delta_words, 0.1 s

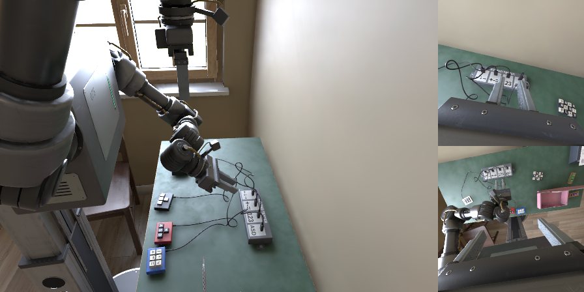R -78 225 553, 0 100 0, 16 0 -99, 110. L 44 590 611, 78 62 6, 8 0 -100, 28. Camera 1597, 0 58 81, 100 0 0

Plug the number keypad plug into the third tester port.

R right 0 L left 3 up 8 near 1 tipaway 0
